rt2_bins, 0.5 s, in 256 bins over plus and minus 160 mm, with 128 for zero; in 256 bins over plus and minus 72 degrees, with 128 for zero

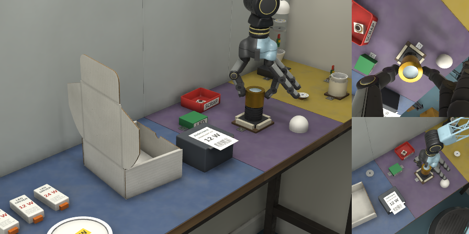R 529 -72 113, -1 0 -100, -98 -18 1, 54, tips 0 -39 176, 30 125 157, 0 38 178, -30 121 160. Camera 198 1558 820, 31 -85 -44, -94 -34 1

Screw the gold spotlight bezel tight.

0 128 128 127 128 128 62 195 128 145 122 128 122 133 128 99 117 128 120 135
